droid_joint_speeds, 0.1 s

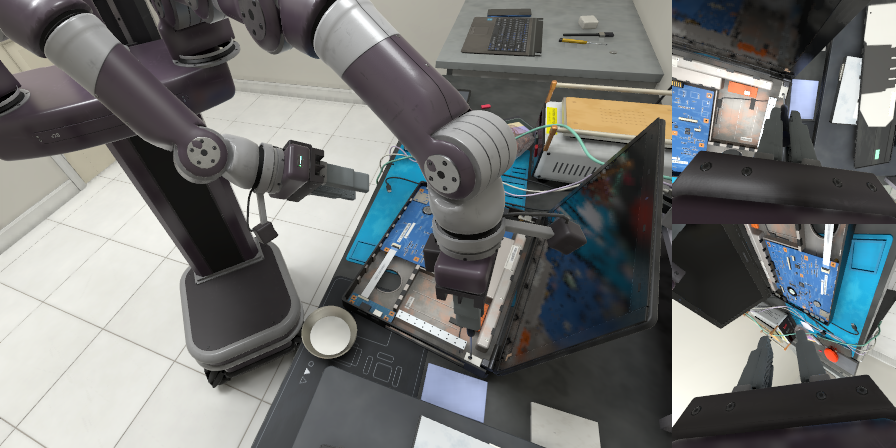R joints -44 43 50 47 112 35 166, 432 326 936, 14 86 -49, -60 -32 -73, 31. L joints 18 79 2 35 0 51 -157, 661 378 877, 22 6 -97, 64 -76 9, 11. Torso joints 736. Camera 811 177 1291, -66 19 -73, 38 92 -10

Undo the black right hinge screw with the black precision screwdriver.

[0.00, 0.02, -0.02, -0.01, -0.01, 0.00, 0.01, 0.67, 0.01, 0.06, -0.02, -0.05, 0.00, 0.03, 0.98, 1.00, 0.001]
